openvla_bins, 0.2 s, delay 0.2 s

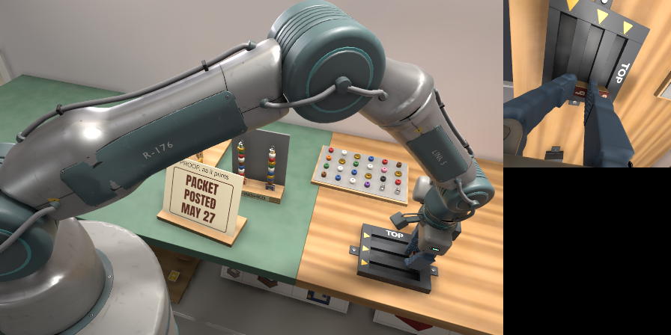R 359 189 788, 2 65 76, 30 -72 62, 19. Base. Camera 686, 2 -76 -65

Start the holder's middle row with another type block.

130 128 130 116 125 131 43 128 128 128
